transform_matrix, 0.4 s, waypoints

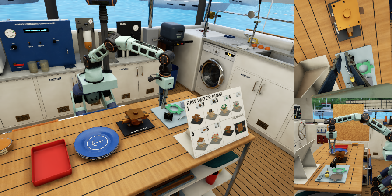R 625 251 156, 0 1 -100, -100 0 0, 16. Base. Camera 1415 -299 745, -75 43 -50, 47 88 5
matrix: -0.002 -1.000 0.002 0.625 -1.000 0.002 0.006 0.251 -0.006 -0.002 -1.000 0.156; gripper: 0.016
base: 0.000 0.000 0.000

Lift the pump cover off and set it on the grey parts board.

matrix: -0.002 -1.000 0.001 0.625 -1.000 0.002 0.005 0.252 -0.005 -0.001 -1.000 0.156
base: -0.002 -0.029 0.000
